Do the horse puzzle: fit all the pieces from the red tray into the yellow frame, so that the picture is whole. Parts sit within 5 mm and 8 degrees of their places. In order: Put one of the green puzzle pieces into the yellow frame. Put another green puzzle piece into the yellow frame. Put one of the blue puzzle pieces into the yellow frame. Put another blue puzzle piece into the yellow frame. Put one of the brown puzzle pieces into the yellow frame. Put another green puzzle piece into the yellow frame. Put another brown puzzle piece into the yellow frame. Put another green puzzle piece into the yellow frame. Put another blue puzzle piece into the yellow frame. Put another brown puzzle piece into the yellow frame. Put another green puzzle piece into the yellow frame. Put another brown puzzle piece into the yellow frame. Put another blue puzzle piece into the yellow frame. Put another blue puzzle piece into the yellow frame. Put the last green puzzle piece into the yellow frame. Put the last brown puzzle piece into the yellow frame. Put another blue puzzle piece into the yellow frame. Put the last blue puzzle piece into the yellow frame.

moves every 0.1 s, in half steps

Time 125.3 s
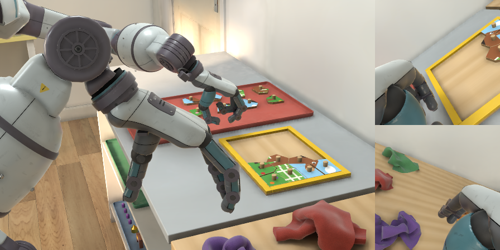C524 R492599412500600500599500489119t521486652i530630654m506630655e383613374 L516652592505600499403505478009t524463633i526420635m509446592e412604676

L437502582503462504500
L437500582503462504500
L437502582501462503500
L437500582501462503500
L437500582501462503500
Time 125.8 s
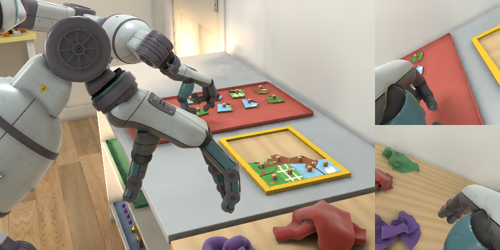C524 R492599412500600500599500489119t521486652i530630654m506630655e383613374 L500652612504600500414504449009t524463633i526420635m509446592e398593687

L436500583501462503500e458432531
L436502583503462504500
L437500582503462504500
L437500582501462503500
L436500583501462503500
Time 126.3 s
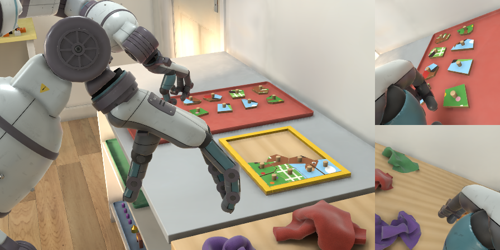C524 R492599412500600500599500489119t521486652i530630654m506630655e383613374 L482652636503600502440503420009t524463633i526420635m509446592e386573695

L437500582501462503500
L443502574501466503500
L451504564501470503500
L464506549501476503500
L477508533501484503500
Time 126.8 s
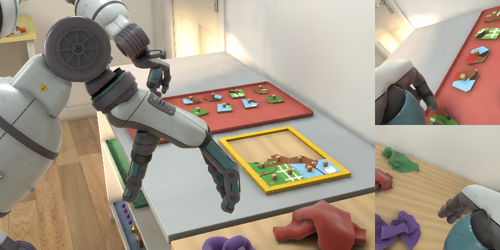C524 R492599412500600500599500489119t521486652i530630654m506630655e383613374 L467653655501600502466503406009t524463633i526420635m509446592e379553698

L489508517
hold
hold
hold
L500514500
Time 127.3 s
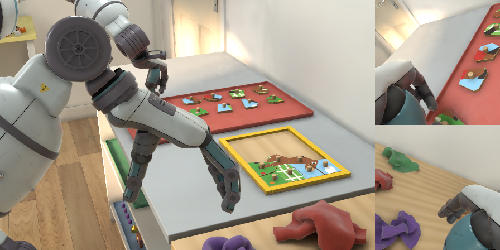C524 R492599412500600500599500489119t521486652i530630654m506630655e383613374 L466654657500600503468503405009t524463633i526420635m509446592e378552698

L500528500
L501536498
L501532498
L500526500
L500518500
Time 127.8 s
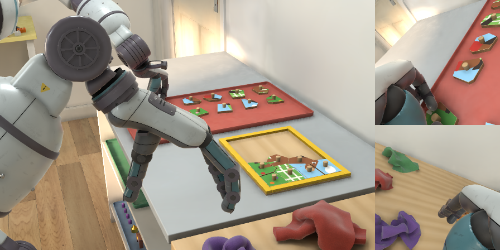C524 R492599412500600500599500489119t521486652i530630654m506630655e383613374 L466662657500600503468503405009t524463633i526420635m509446592e380558698

L500510500
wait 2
Lt500497500i500503500
Lt500496500i500505500
hold
Lt500497500i500504500
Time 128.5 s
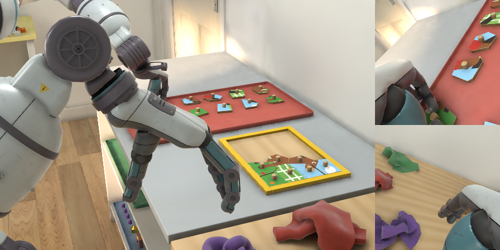C524 R492599412500600500599500489119t521486652i530630654m506630655e383613374 L466663656500600503468503405004t524460633i527425635m509446592e380559698

Li500504500
Lt500498500i500504500
Lt500502500i500504500
Lt500501500i500500501
Lt501497499i501502499m500500499
Lt501492497i501505497m500500496
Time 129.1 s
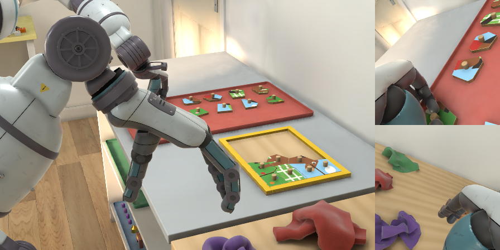C524 R492599412500600500599500489119t521486652i530630654m506630655e383613374 L466663657500600503468503405001t524459633i527429635m509446592e380559698

L498496499t501490496i501508496
L500486500m500500496
L500474500t501492497i502508497m500500496
L501468498m500500496
L505466496t501491497i501508496m500500496
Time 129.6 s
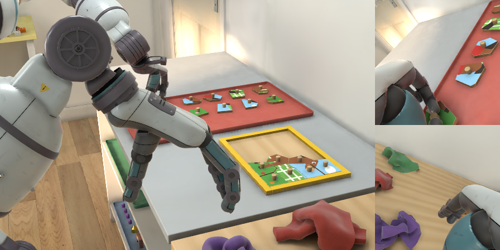C524 R492599412500600500599500489119t521486652i530630654m506630655e383613374 L466657656500600503468503405000t524457633i528430635m509446585e379556698

L507468492i501509496m500500496
L506482494
Lt502491496m500500496
L500500500
hold
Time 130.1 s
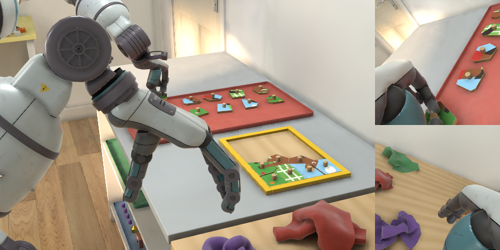C524 R492599412500600500599500489119t521486652i530630654m506630655e383613374 L467654655500600503468503405000t524457633i528430635m509446580e379555698

Lm500498499
hold
L505498491500502500500
L515492476500510500500
L530492457500518500500
L543496439500528500500
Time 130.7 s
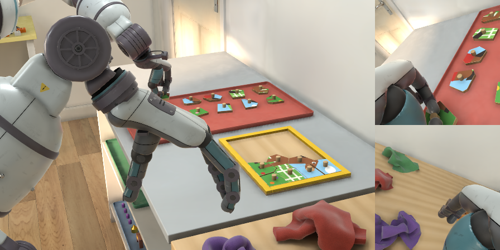C524 R492599412500600500599500489119t521486652i530630654m506630655e383613374 L470652650500600503462503408000t524457633i528430635m509444579e381559698

L552500426500534500500
L557500422499536497500
L557502417499538497500e536578481
L557500417499538497500e539568478
L557500417499538497500
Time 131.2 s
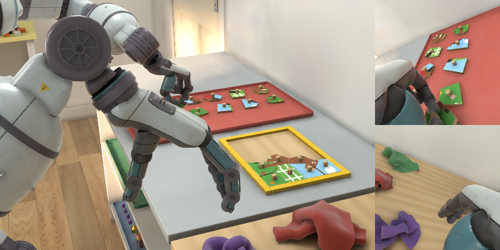C524 R492599412500600500599500489119t521486652i530630654m506630655e383612374 L483653631501600502436503423000t524457633i528430635m509444579e390581693

L557502417499538497500
L557502417499538497500
L557500417498540499500
L558500415499540497500
L559502418499538497500
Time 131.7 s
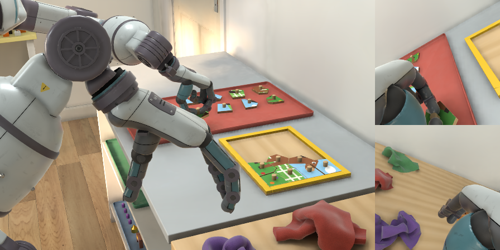C524 R492599412500600500599500489119t521486652i530630654m506630655e383612374 L501652606503600501411503455000t524457633i528430635m509444579e402598684

L557502417499538497500e549538461
L557500417499538497500e551530462
L557500417498538499500
L557502417498538499500
L559502418499538497500
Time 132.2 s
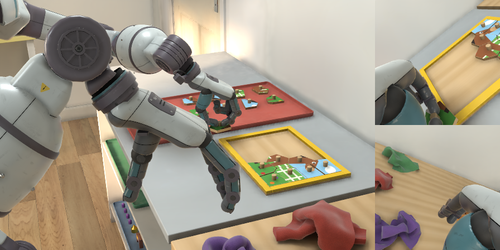C524 R492599412500600500599500489119t521486652i530630654m506630655e383612374 L516652584503600501401504488000t524457633i528430635m509444579e417608672

L559502418499538497500
L559500418496538498500
L557502417496538498500e553508454
L553506424499536497500
L548514433499532497500
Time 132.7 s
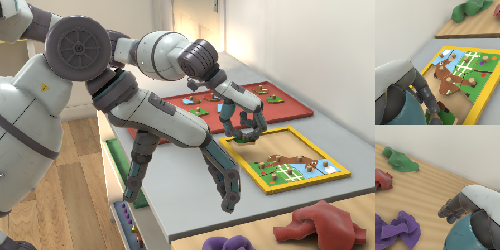C524 R492599412500600500599500489119t521486652i530630654m506630655e383613374 L532653561505600500403505524000t524457633i528430635m509444579e432612658

L536524451498524499500
L519532474498514499500
L507528492
L500516500
hold
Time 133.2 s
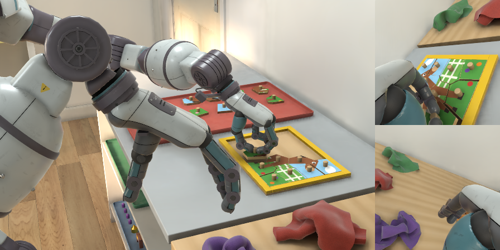C524 R492599412500600500599500489119t521486652i530630654m506630655e383613374 L537659554505600499407505535000t524457633i528430635m509444579e436615652

hold
hold
L502504501
L501508503
L499510502
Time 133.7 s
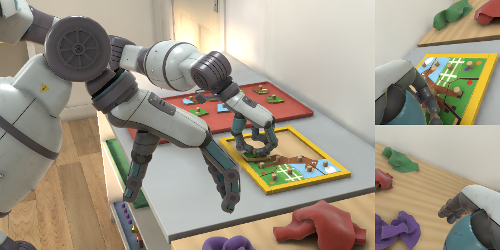C524 R492599412500600500599500489119t521486652i530630654m506630655e383613374 L537660554505600498406505535000t524457633i528430635m509444579e435615652

L500512500
L501512498
L499510497
L498508495
L499506490
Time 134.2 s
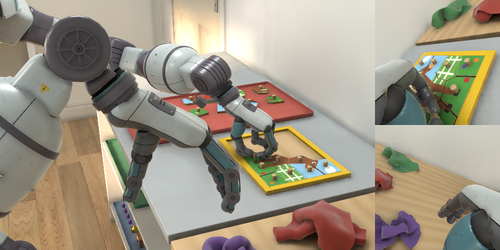C524 R492599412500600500599500489119t521486652i530630654m506630655e383613374 L537662554505600498406505535000t524457633i528430635m509444579e435617652

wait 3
Lt501495499i501505498
Lt500500501i500501500
Lt500501500i500499500
hold
L500498500t500501499i500499499
L500492500t501501500i500499500
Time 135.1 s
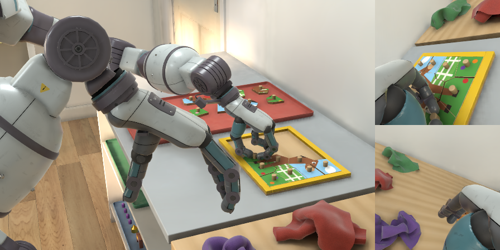C524 R492599412500600500599500489119t521486652i530630654m506630655e383613374 L537662553505600498406505535002t523459633i527428635m509444579e435617651

L501482498t500505501i499495500m500500501
L502474501500498500500t501508501i499491500m500501506
L500464512500492500500t501506500i499493500m500502509
L501460528500486500500t500501500i499497500m500502509
L503470548500476500500t500498500m500500507e494482519
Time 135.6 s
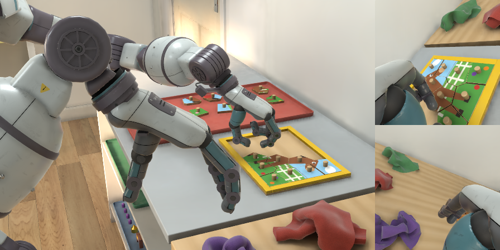C524 R492599412500600500599500489119t521486652i530630654m506630655e383613374 L537654557505600498404506527011t524465633i526420635m509446589e435615653

L504486564499466502500m500500505e487486523
L504494568499462502500
L504498571502462501500
L504500571502462501500
L503502573500462500500
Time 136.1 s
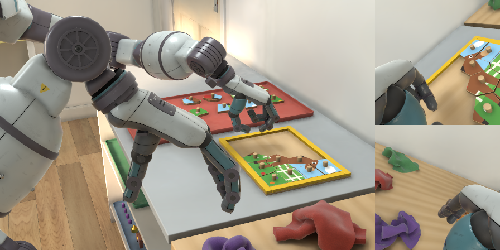C524 R492599412500600500599500489119t521486652i530630654m506630655e383613374 L538653575504600499400504493009t524463633i526421635m509446592e431613658

L503502573500462500500
L503500573502462501500e491492511
L504500571502462501500e495492509
L504500571502460501500e494496506
L503504573501460503500e495500504
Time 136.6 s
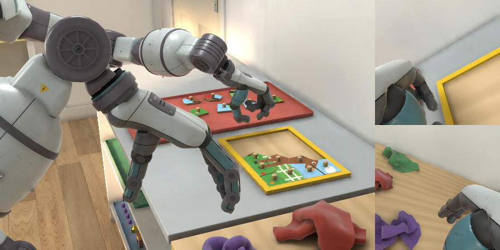C524 R492599412500600500599500489119t521486652i530630654m506630655e383613374 L539652593504600500408504461009t524463634i526421635m509446592e428612662

L503502573501462503500e497498505
L503502573502462501500e498498504
L504498571502462501500e500498500
L504500571502462501500e503498499
L504502571502462501500
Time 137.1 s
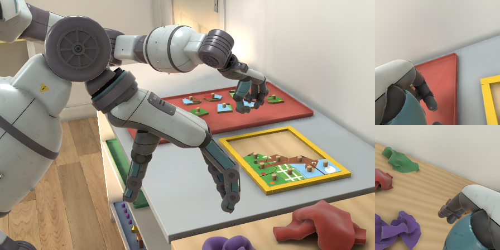C524 R492599412500600500599500489119t521486652i530630654m506630655e383613374 L540653615503600501430503429009t524463634i526421635m509446592e427612663

L504502571502460501500
L504500571502460501500
L504500571502462501500
L504500571501462503500e510494494
L504500571501462503500e513492493
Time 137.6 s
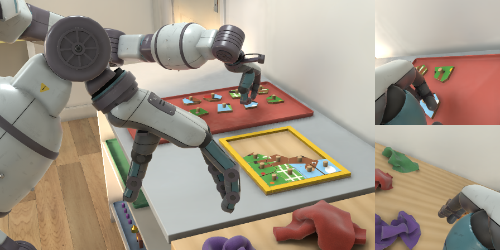C524 R492599412500600500599500489119t521486652i530630654m506630655e383613374 L542652634501600502460502408009t524463634i526421635m509446592e428612662

L504500571502462501500e514496492
L504504571502462501500e515498490
L504504568502464501500
L504504555502470501500
L502506538502478501500
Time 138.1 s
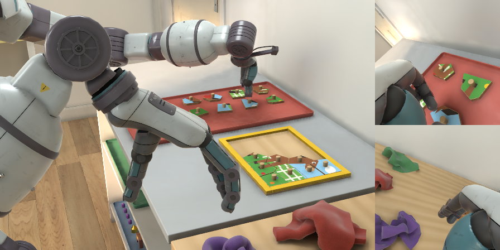C524 R492599412500600500599500489119t521486652i530630654m506630655e383613374 L543653651500600502491502400009t524463633i526421635m509446592e431611660

L500504521
L501502507
hold
hold
L500516500500498500500
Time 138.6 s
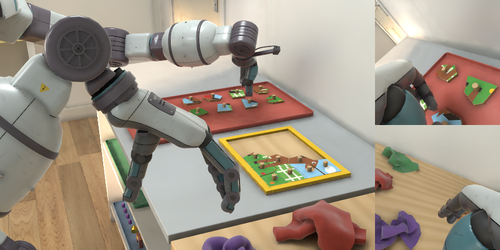C524 R492599412500600500599500489119t521486652i530630654m506630655e383613374 L543654653500600503494503400009t524463633i526421635m509446592e432611659

L500530500
L500536500
L500530500
L498524499
L498518499
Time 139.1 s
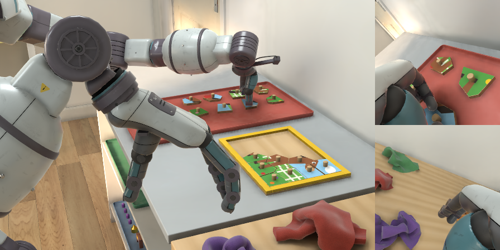C524 R492599412500600500599500489119t521486652i530630654m506630655e383613374 L543661653500600502494502400009t524463633i526421635m509446592e431614658

L500510500
hold
Lt500501500
Lt500499499i500502499m500500499
Lt501496498i501504498m500500496
Lt501493497i501507497
Lt501492497i502508497m500500496
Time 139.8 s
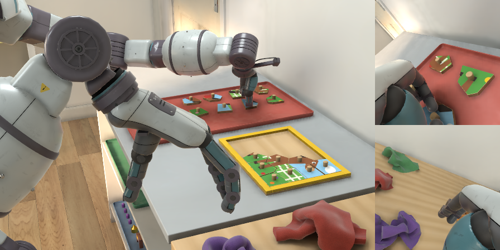C524 R492599412500600500599500489119t521486652i530630654m506630655e383613374 L543663653500600503494503400004t525460632i527425633m509446589e431615657

Lt500493498i501506498m500500496
L500500500t500495499i501505499m500500496
Lt500495499i500505499m500500496
Lt501494499i501506499m500500496
Lt501493498i501507498m500500496
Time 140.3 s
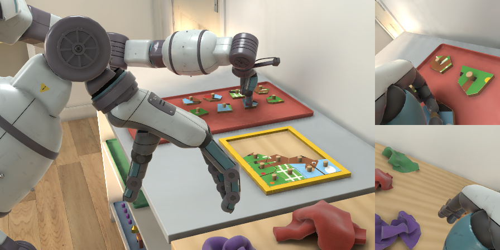C524 R492599412500600500599500489119t521486652i530630654m506630655e383613374 L543662653500600503494503400000t524456631i527428633m509446583e431615657

Lm500500496
Lt501492497i501508497m500499497
hold
L500494500m500498499
L500488500
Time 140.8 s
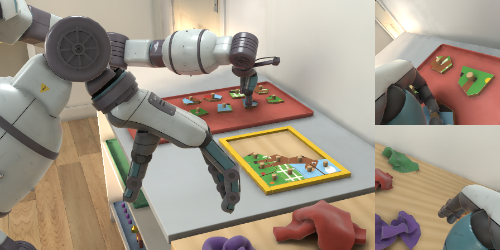C524 R492599412500600500599500489119t521486652i530630654m506630655e383613374 L543662653500600503494503400000t524456632i527429634m509445579e431614657

L500476500
L501468498e506484506
L503464495e510482503
L503470490
L503482490
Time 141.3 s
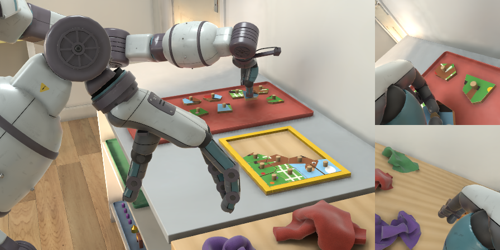C524 R492599412500600500599500489119t521486652i530630654m506630655e383612374 L543654652500600503494503400000t524456632i527429634m509444579e432611658

hold
hold
hold
L504496489500510500500
L507494474500520500500
L510494465500530500500
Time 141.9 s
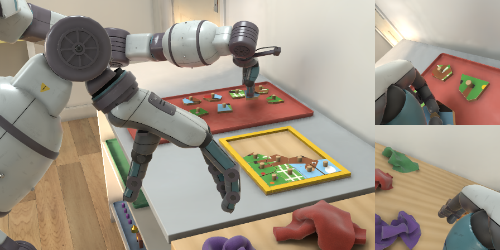C524 R492599412500600500599500489119t521486652i530630654m506630655e383612374 L544653649500600503487503401000t524456632i527429634m509444579e432611658

L513496459500536500500
L514498458500538500500
L514500458498538499500
L514500458498538499500e490492515
L516500459499538497500
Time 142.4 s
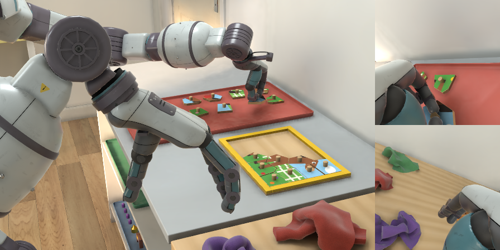C524 R492599412500600500599500489119t521486652i530630654m506630655e383613374 L548653637500600503454503411000t524456632i527429634m509444579e430610661

L517498457499540497500
L515500456498540499500
L514498458498538499500
L514500458498538499500
L514500458498538499500
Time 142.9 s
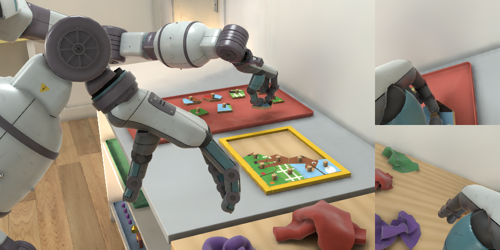C524 R492599412500600500599500489119t521486652i530630654m506630655e383613374 L552653627502600503428503431000t524456632i527429634m509444579e429609662

L514498458498538499500e498492508
L514498458496538498500e498490508
L516500459496538498500
L516500459498538499500
L515500456498540499500
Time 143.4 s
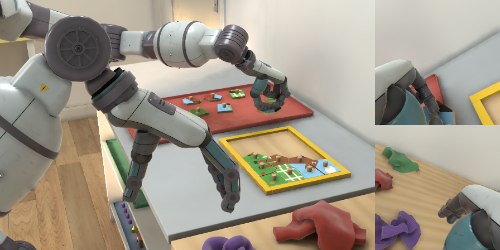C524 R492599412500600500599500489119t521486652i530630654m506630655e383613374 L556653614502600501407503464000t524456632i527429634m509444579e430608662

L515498456498540499500
L514498458498538499500
L516500459498538499500
L516500459496538498500
L517500457496538498500
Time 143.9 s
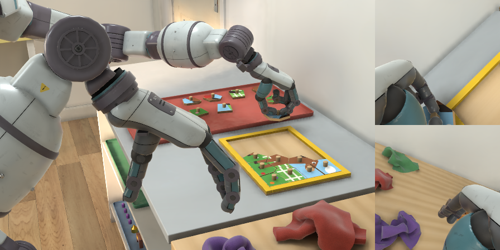C524 R492599412500600500599500489119t521486652i530630654m506630655e383613374 L560653602503600500400503500000t524456632i527429634m509444579e432608660

L515498456498538499500e517492489
L515498456498538499500e520490488
L514498458498538499500
L516500459498538499500
L517500457498538499500
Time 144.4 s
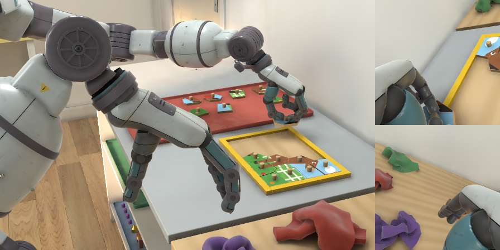C524 R492599412500600500599500489119t521486652i530630654m506630655e383613374 L564653590503600498406503535000t524456632i527429634m509444579e438606656

L515502456498538499500
L514500458498538499500
L514500458500538500500
L515498456500538500500t502492497
L515500456498538499500
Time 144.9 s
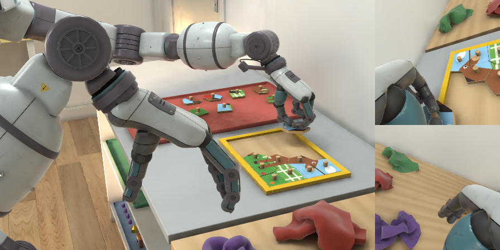C524 R492599412500600500599500489119t521486652i530630654m506630655e383613374 L568653578503600497425504566000t524456632i527429634m509444579e446606646

L515502456498538499500
L515500456500538500500
L515500456500538500500
L515500456501538498500
L514504458501538498500
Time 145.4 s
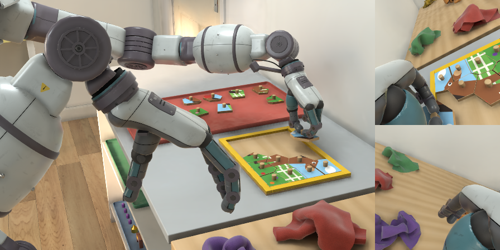C524 R492599412500600500599500489119t521486652i530630654m506630655e383613374 L572653566502600495453505588000t525456632i527429634m509444579e456605631

L514508458500536500500
L512516461502534501500
L509524471502524501500
L505528482500514500500
L501520494501506498500
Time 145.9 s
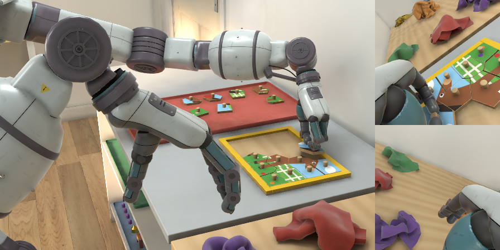C524 R492599412500600500599500489119t521486652i530630654m506630655e383613374 L575658557501600495478506597000t525456632i527429634m509444579e465603615

hold
hold
hold
L500504500501500503500
L502508501501502503500
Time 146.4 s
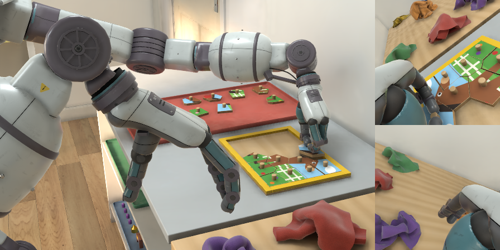C524 R492599412500600500599500489119t521486652i530630654m506630655e383613374 L574659557502600495479505598000t525456632i527429634m509444579e465603614

L502510501
L500512500
L499512497
L502510496
L506506494
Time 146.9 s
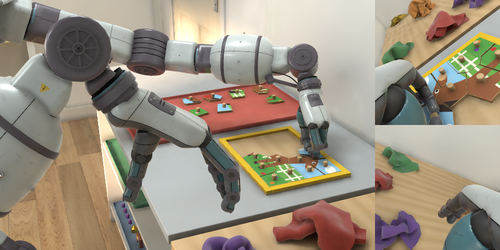C524 R492599412500600500599500489119t521486652i530630654m506630655e383613374 L575662557501600496479505598000t525456632i527429634m509444579e465603612

L507504492
L504504493
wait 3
L500504500t501496499i501504498
Lt499500500i500501500
Lt500501500i500499500
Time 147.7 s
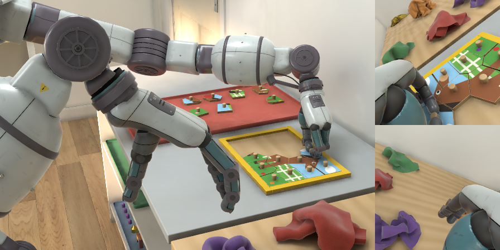C524 R492599412500600500599500489119t521486652i530630654m506630655e383613374 L576662556501600495479505598000t525457632i527429634m509444579e466603611

hold
L502498501t501501500i500499500
L500492500i500499500e501490507
L500482500t500505501i499495500m500500501
L500472504500498500500t500506501i499493500m500501506
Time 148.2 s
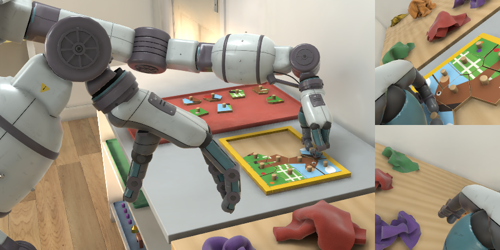C524 R492599412500600500599500489119t521486652i530630654m506630655e383612374 L576661556501600496480504598003t525459632i527427634m509444579e466601612

L493464512500494500500t499505501i499494501m500500507
L486462526500490500500t500501500i500498501m500500507
L472472555500482500500m500500507
L459486578500474500500t500499500m500501506
L452496592499470502500m500501505
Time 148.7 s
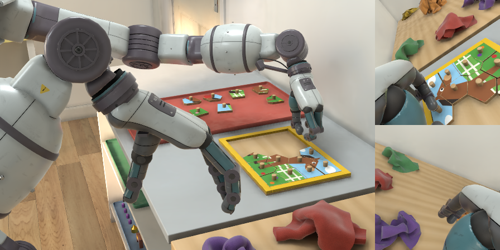C524 R492599412500600501599500489119t521486652i530630654m506630655e383613374 L570653567502600497466503594009t525463633i526421635m509445590e458604629

L450498596497468501500e427512613
L448500595497468501500
L448500595499468502500
L449500593499468502500m500500501
L449500593500468500500
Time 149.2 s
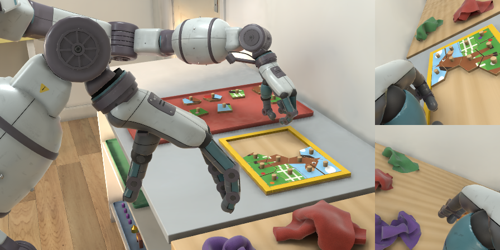C524 R492599412500600500599500489119t521486652i530630654m506630655e383613374 L556652592502600497439504579009t525463633i526421635m509445592e438605657

L448502595500468500500
L450500596499468502500e421470577
L448500595499468502500
L449500593500468500500
L449502593500468500500
